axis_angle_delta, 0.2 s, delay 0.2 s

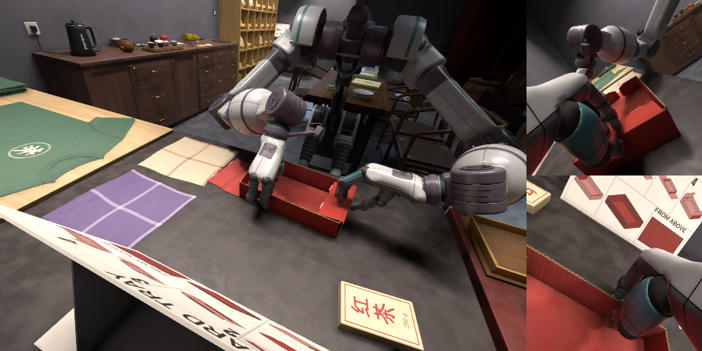R 798 -66 852, 0 0 -100, 100 -10 0, 0, tips 21 46 152, 29 64 154, 6 64 154. L 727 148 887, -4 -46 -89, 9 88 -46, 16, tips 22 -42 151, 30 -77 153, 5 -79 154. Base. Camera 1273 85 1271, -78 -27 -56, -38 92 10

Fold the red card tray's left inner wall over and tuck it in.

right position: 0.0 0.0 -0.6; rotation: -0.27 0.96 0.10 0.3; thumb: 0.2 1.6 -0.5; index: 0.0 -1.1 -0.5; middle: 0.1 -0.6 -0.2
left position: 0.0 -0.7 -0.7; rotation: 1.00 -0.08 0.01 7.8; gripper: 1.8; thumb: 0.0 0.2 0.0; index: 0.0 -0.1 0.0; middle: 0.1 -0.1 0.0
base: 0.0 0.0 0.0
